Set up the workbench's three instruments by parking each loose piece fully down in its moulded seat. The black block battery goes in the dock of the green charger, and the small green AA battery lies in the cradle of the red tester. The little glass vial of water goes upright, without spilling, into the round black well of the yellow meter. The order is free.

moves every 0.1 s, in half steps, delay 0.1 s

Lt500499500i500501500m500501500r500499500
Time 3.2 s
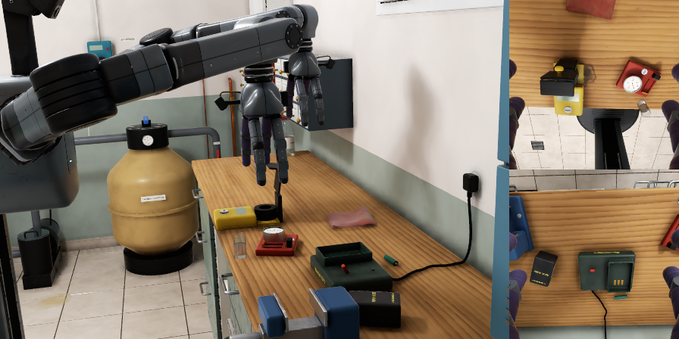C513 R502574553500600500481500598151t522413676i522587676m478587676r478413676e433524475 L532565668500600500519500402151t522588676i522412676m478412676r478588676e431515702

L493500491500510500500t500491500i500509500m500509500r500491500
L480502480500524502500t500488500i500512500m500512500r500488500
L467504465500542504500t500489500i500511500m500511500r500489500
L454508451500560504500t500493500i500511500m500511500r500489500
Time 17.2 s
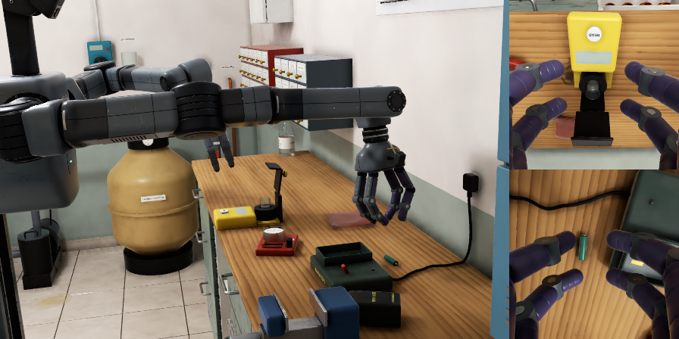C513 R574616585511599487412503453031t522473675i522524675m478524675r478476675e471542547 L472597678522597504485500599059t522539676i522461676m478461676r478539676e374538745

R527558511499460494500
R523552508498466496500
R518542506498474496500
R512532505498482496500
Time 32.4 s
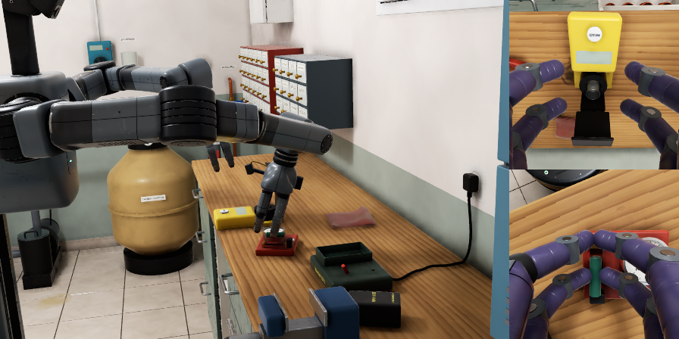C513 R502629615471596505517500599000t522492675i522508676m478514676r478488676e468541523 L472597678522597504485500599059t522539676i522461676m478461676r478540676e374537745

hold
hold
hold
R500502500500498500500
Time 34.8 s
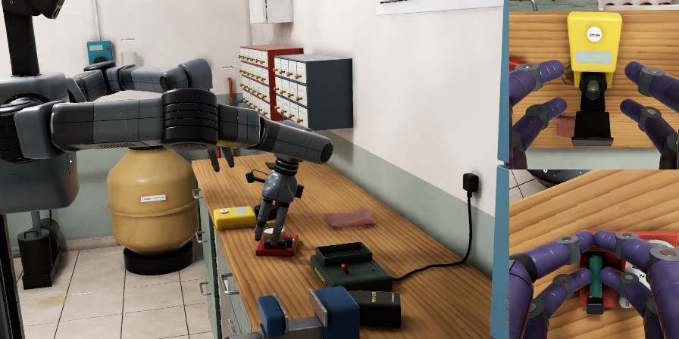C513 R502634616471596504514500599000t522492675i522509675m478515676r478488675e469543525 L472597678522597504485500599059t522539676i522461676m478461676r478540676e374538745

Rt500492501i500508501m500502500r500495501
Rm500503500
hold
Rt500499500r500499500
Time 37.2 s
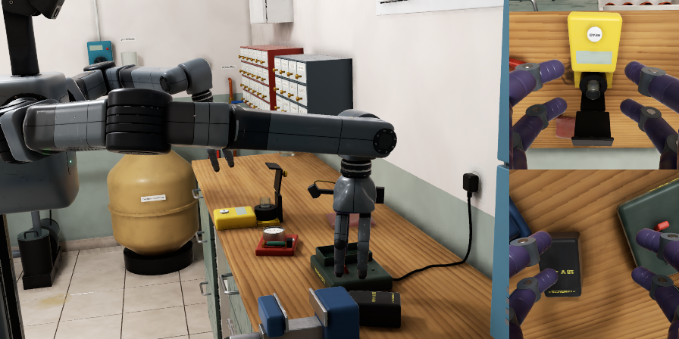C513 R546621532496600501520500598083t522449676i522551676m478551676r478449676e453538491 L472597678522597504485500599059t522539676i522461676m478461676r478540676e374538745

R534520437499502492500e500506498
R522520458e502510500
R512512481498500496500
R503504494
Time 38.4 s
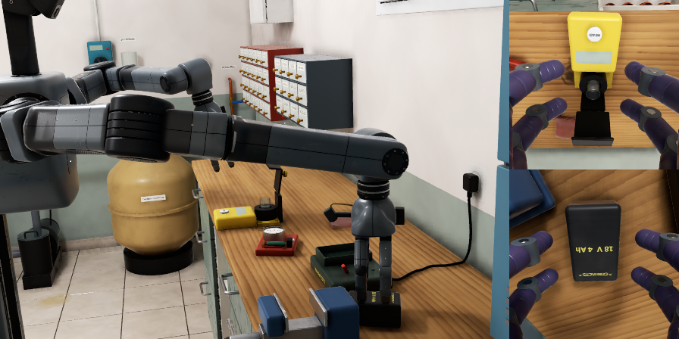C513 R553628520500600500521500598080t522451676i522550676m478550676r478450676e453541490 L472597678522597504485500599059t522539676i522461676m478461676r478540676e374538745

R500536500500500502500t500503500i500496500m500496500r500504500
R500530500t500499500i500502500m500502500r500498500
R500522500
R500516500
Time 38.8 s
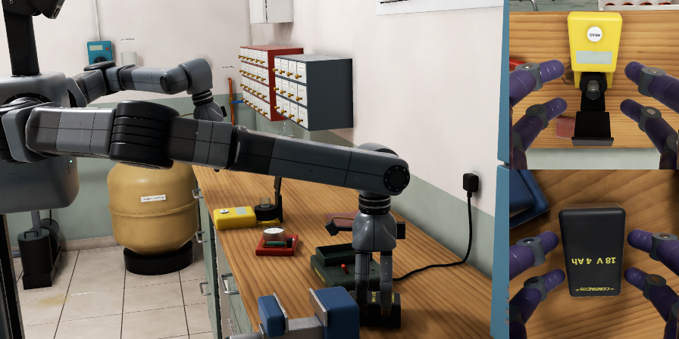C513 R553635520499600500521500598070t522455676i522544676m478544676r478456676e454544492 L472597678522597504485500599059t522539676i522461676m478461676r478540676e374538745

hold
R498502500
hold
hold
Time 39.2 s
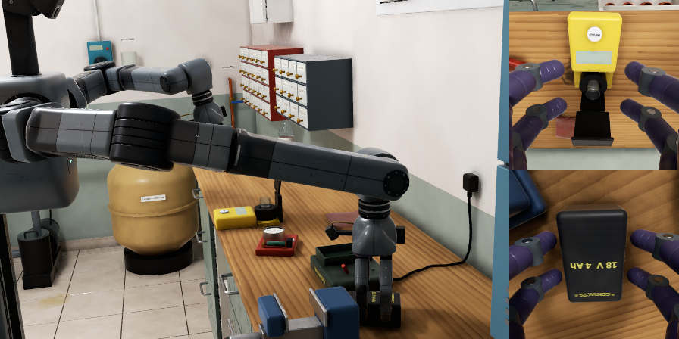C513 R553636520500600500521500598073t522454676i522546676m478546675r478454676e454545492 L472597678522597504485500599059t522539676i522461676m478461676r478540676e374538745

Rt500504500i500496500m500496500r500504500
R500500500t500512500i500488500m500488500r500512500
Rt500512500r500512500
R500502500t500505499i500491499m500491499r500509499
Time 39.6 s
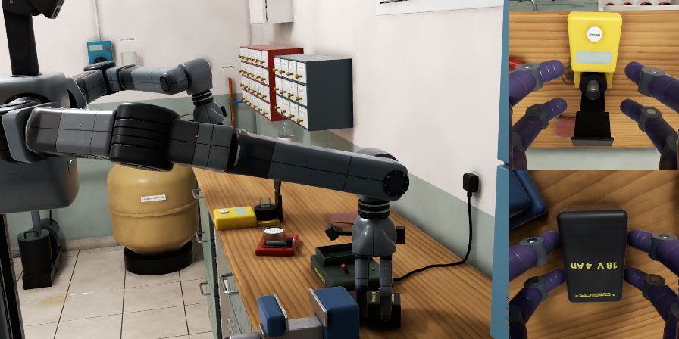C513 R553637520500600500521500598060t522461676i522540676m478540676r478460676e454545492 L472597678522597504485500599059t522539676i522461676m478461676r478540676e374538745

Rt500512497i500481496m500481496r500518496
Rt500522493i500469490m500468490r500531490
Rt500524493i500466489m500466489r500534489
hold
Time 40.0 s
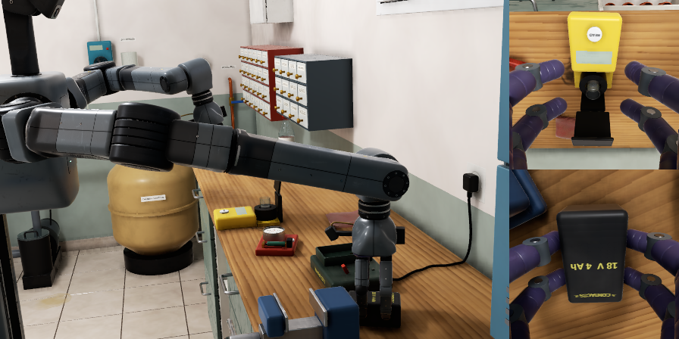C513 R553637520500600500521500598056t522462675i522537675m478538675r478463676e454545492 L472597678522597504485500599059t522539676i522461676m478461676r478540676e374538745

Ri500468490r500533490
Rt500522494m500468490r500532490
hold
R500496500
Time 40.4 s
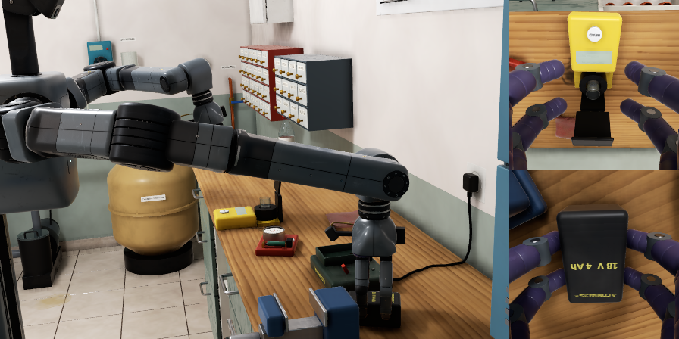C513 R553637520500600500521500598056t522462675i522537675m478538675r478463675e454545492 L472597678522597504485500599059t522539676i522461676m478461676r478540676e374538745

R500480502
R500460504500498500500
R498436520500494498500
R494422540500488498500
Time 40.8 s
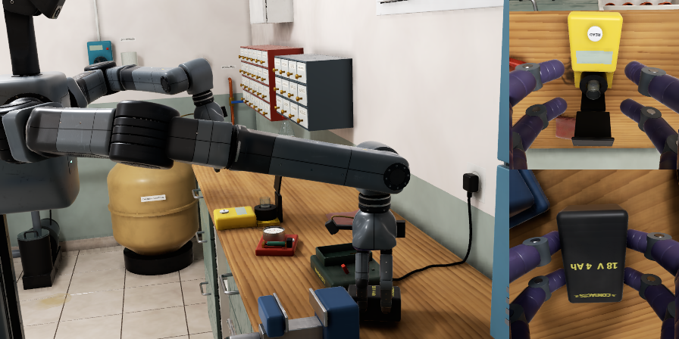C513 R553632520499600500520500598056t522462675i522537675m478537675r478463675e454544492 L472597678522598504485500599059t522539676i522461676m478461676r478540676e374538745

R492424566498484500500
R490438585498482500500
R488456599500482500500i500469490m500469490r500531490
R488468603500482502500e521480536
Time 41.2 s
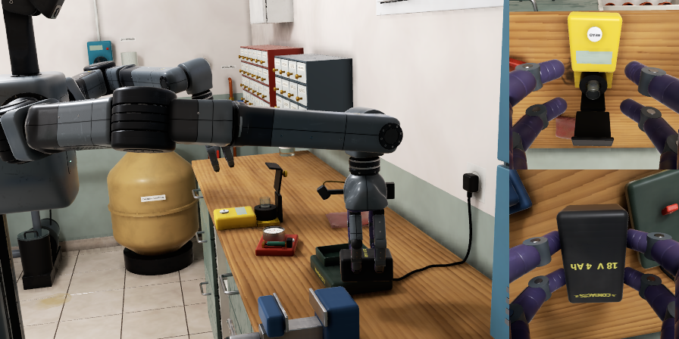C513 R552619533501600500509500600056t522462675i522537675m478538675r478463675e454538493 L472597678522597504485500599059t522539676i522461676m478461676r478540676e374538745

R488478607500482502500e524480545
R488486607500482500500
R488496607500482500500
R488504605502482500500
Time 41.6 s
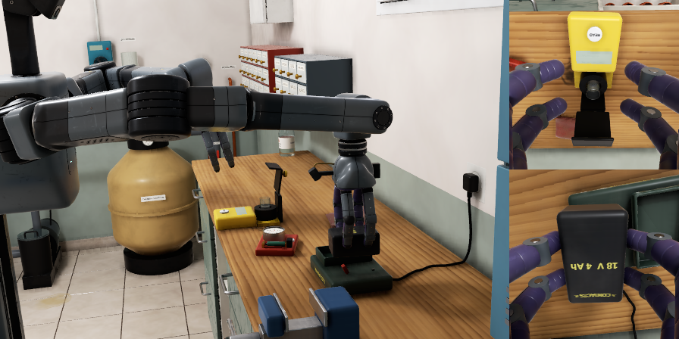C513 R549614559500600499494501600056t522462675i522537675m478538675r478463675e459534502 L472597678522597504485500599059t522539676i522461676m478461676r478540676e374538745

R489510589502484500500
R491516569500488500500
R493518550500492498500
R495516534502494498500
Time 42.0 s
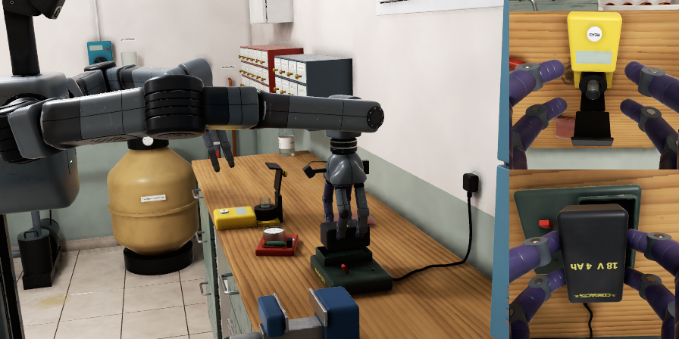C513 R547618578500600499483501599056t522462675i522537675m478538675r478463675e464536512 L472597678522597504485500599059t522539676i522461676m478461676r478540676e374538745

R494508516
hold
hold
hold
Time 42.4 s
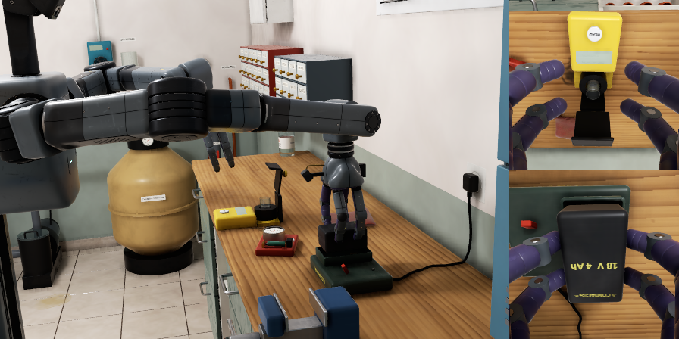C513 R546620581500600500481500598056t522462675i522537675m478538675r478463675e465537514 L472597678522597504485500599059t522539676i522461676m478461676r478540676e374538745

hold
hold
R500494500
hold
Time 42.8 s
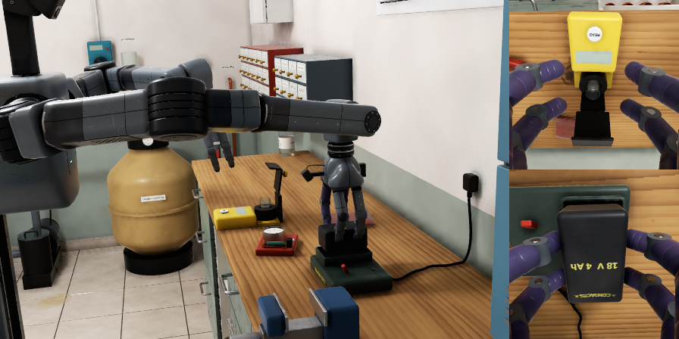C513 R546620581500600500481500598056t522462675i522537675m478538675r478463675e465537514 L472597678522597504485500599059t522539676i522461676m478461676r478540676e374538745

R498494500
hold
hold
R500498500
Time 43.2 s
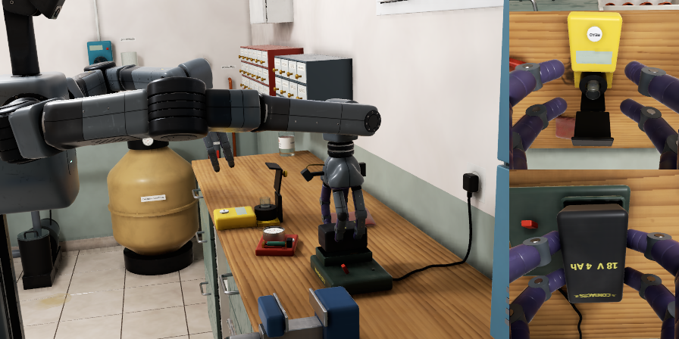C513 R546620581500600500481500598056t522462675i522537675m478538675r478463675e465537514 L472597678522597504485500599059t522539676i522461676m478461676r478540676e374538745

R500500500
R500502500
R500504500
R498506500
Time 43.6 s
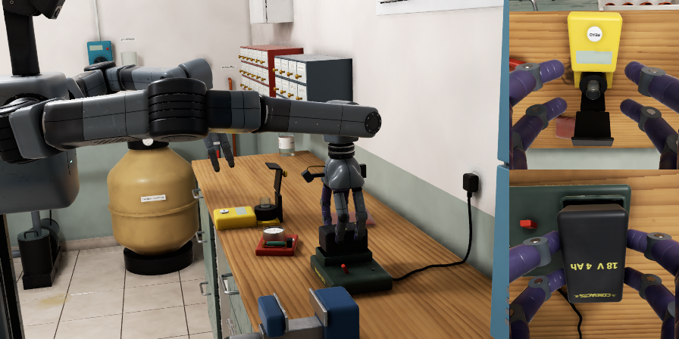C513 R547621581500600500481500598056t522462675i522537675m478538675r478463675e465537514 L472597678522597504485500599059t522539676i522461676m478461676r478540676e374538745

R498506500
R498506500
R498506500
R498506500
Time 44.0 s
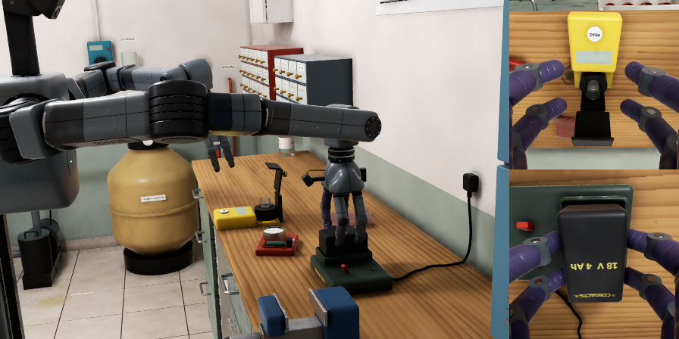C513 R547624581500600500481500598056t522462675i522537675m478538675r478463675e466538514 L472597678522597504485500599059t522539676i522461676m478461676r478540676e374538745

R500506500
R500506500
R498506500
R498506500
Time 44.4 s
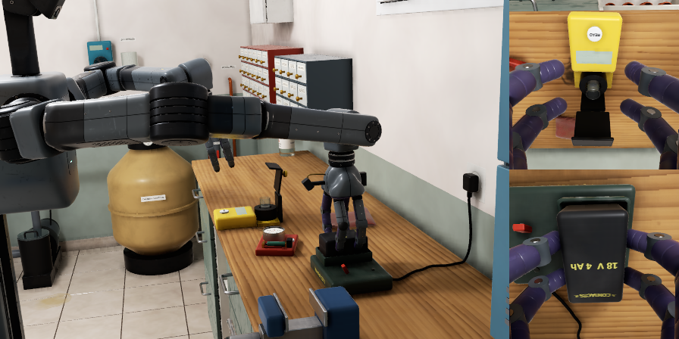C513 R547626581500600500481500598056t522462675i522537675m478538675r478463675e466539515 L472597678522597504485500599059t522539676i522461676m478461676r478540676e374538745

R498506500
R498504500
hold
R500496500
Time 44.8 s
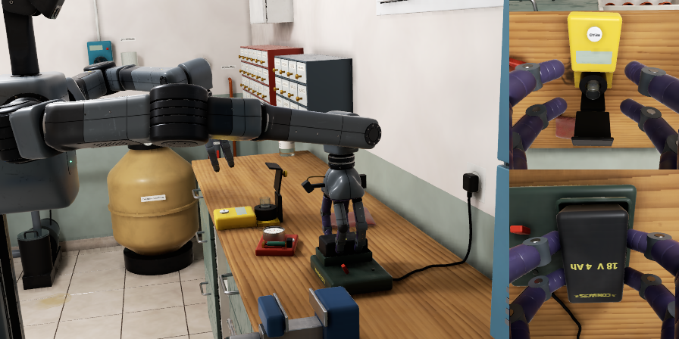C513 R547627581500600500481500598055t522462675i522537675m478537675r478463675e466540515 L472597678522597504485500599059t522539676i522461676m478461676r478540676e374538745

R500496500
hold
hold
hold
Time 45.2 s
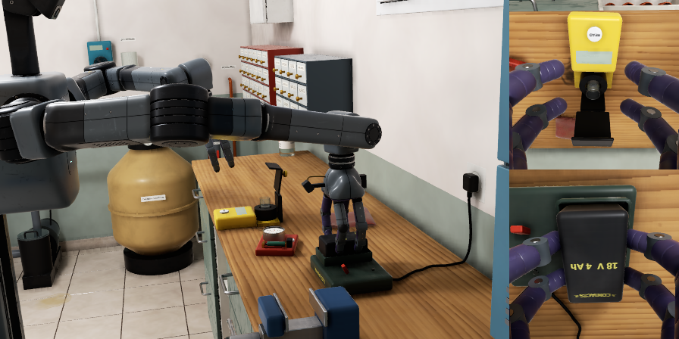C513 R547627581500600500481500598056t522462675i522537675m478537675r478463675e466540515 L472597678522597504485500599059t522539676i522461676m478461676r478540676e374538745

hold
R500498500t500517496i500476494m500476494r500524494
Rt500506499i500492499m500492499r500508499
Rt500499500i500501500m500501500r500499500
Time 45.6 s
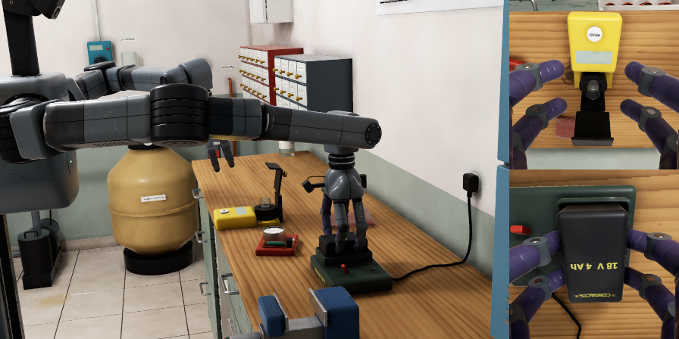C513 R547627581500600500481500598056t522462675i522537675m478538675r478463676e466540515 L472597678522597504485500599059t522539676i522461676m478461676r478540676e374538745

Rt500498500i500502500m500502500r500498500
Rt500497500i500503500m500503500r500497500
Rt500496500i500503500m500503500r500497500
Rt500496500i500504500m500504500r500496500
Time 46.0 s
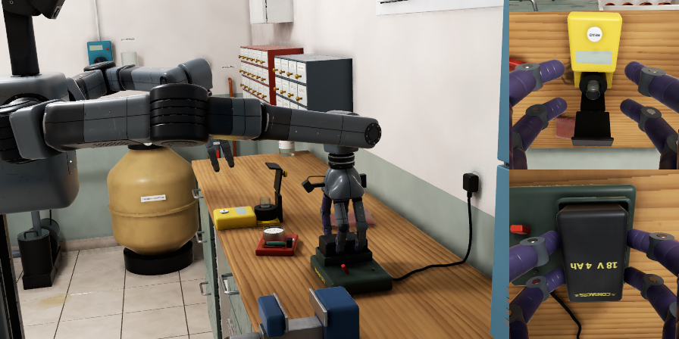C513 R547627581500600500481500598061t522459676i522540676m478540676r478460676e466540515 L472597678522597504485500599059t522539676i522461676m478461676r478540676e374538745

R498500500
R498496500
R500480500
R500458500t500496500i500505500m500505500r500495500
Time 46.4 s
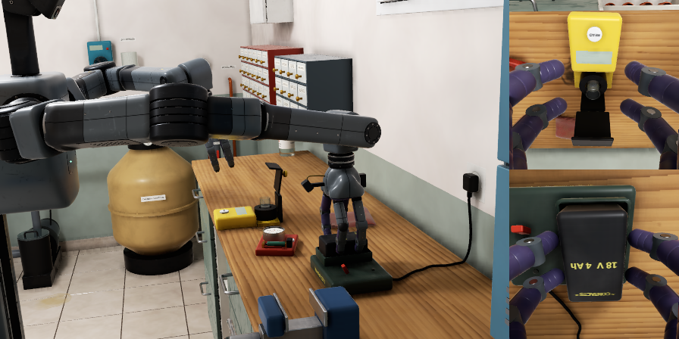C513 R547626581500600500481500598068t522456676i522543676m478544676r478456676e466540515 L472597678522597504485500599059t522539676i522461676m478461676r478540676e374538745

R496430500t500488500i500513500m500513500r500487500
R492412499t500486500i500515500m500514500r500486500
R482408496
R468414495498500502500i500505500
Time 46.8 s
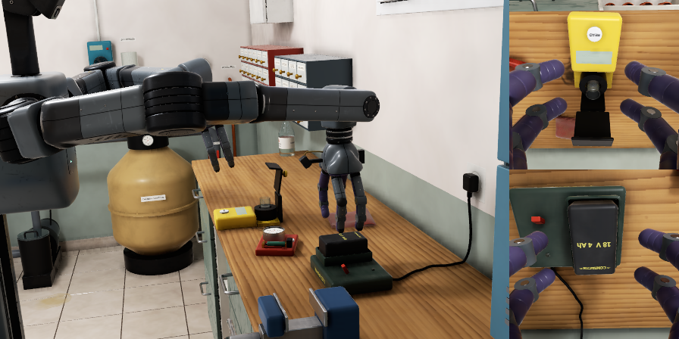C513 R545610581501600500481500598094t522443676i522556676m478556676r478444676e464534513 L472597678522597504485500599059t522539676i522461676m478461676r478540676e374538745

R457430492r500498500
R449450491
R451478489
R463498492
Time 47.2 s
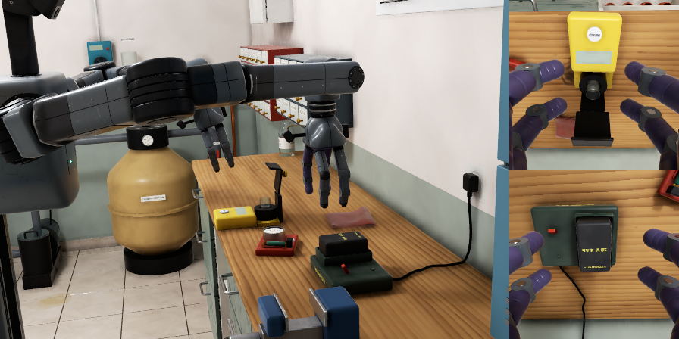C513 R536596579501600499481501598099t522441676i522559676m478558676r478441676e460528506 L472597678522597504485500599059t522539676i522461676m478461676r478540676e374538745

R480506496
hold
hold
hold
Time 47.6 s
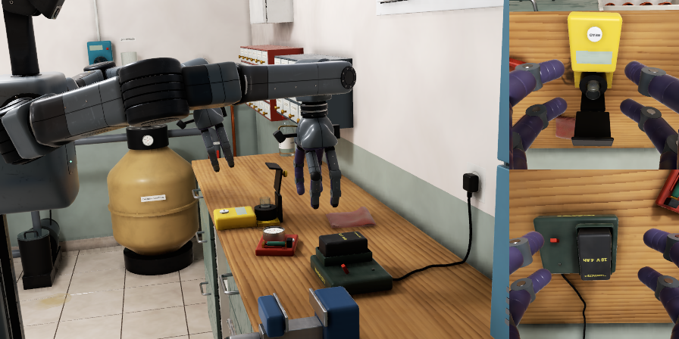C513 R532597578501600499481501598099t522441676i522559676m478558676r478441676e458527502 L472597678522597504485500599059t522539676i522461676m478461676r478540676e374538745

hold
hold
hold
hold
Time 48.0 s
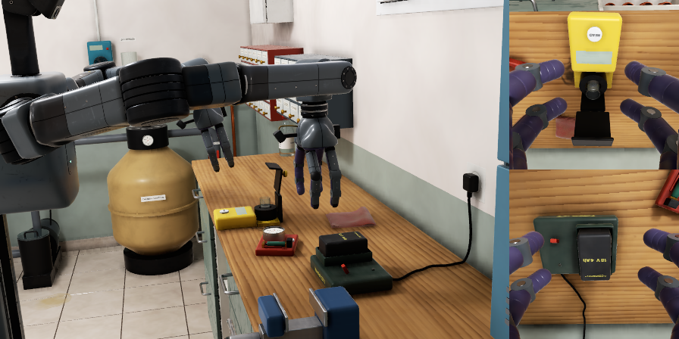C513 R532597578500600499481501598099t522441676i522559676m478558676r478441676e458527502 L472597678522597504485500599059t522539676i522461676m478461676r478540676e374538745

R500500500
hold
hold
hold
